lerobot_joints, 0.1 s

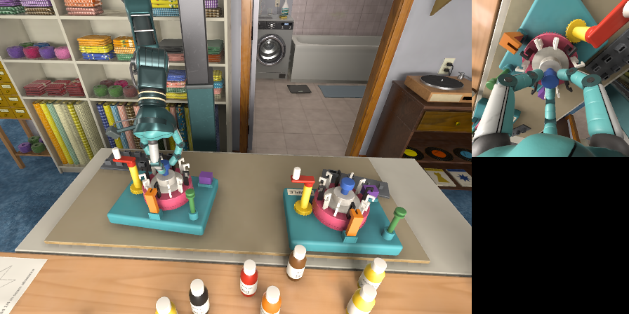R joints -104 41 77 -11 -80 -164, -32 555 156, 0 0 -100, -7 -100 0, 27, tips 0 -22 153, 19 11 153, -19 11 152. Torso joints 754. Base. Camera -168 1089 559, -8 -80 -59, -100 10 0
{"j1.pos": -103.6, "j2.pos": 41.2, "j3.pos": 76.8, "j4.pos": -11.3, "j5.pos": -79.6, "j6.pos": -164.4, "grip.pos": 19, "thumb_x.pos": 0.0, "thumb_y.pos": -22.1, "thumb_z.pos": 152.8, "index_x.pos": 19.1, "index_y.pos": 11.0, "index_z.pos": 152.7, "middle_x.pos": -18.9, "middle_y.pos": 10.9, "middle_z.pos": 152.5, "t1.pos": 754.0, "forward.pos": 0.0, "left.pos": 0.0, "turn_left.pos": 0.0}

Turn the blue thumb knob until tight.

{"j1.pos": -106.3, "j2.pos": 43.7, "j3.pos": 71.8, "j4.pos": -26.2, "j5.pos": -84.7, "j6.pos": -141.6, "grip.pos": 7, "thumb_x.pos": 0.0, "thumb_y.pos": -5.1, "thumb_z.pos": 145.8, "index_x.pos": 2.1, "index_y.pos": 1.0, "index_z.pos": 142.7, "middle_x.pos": -0.9, "middle_y.pos": 0.9, "middle_z.pos": 142.5, "t1.pos": 754.0, "forward.pos": -0.1, "left.pos": 0.0, "turn_left.pos": 0.0}
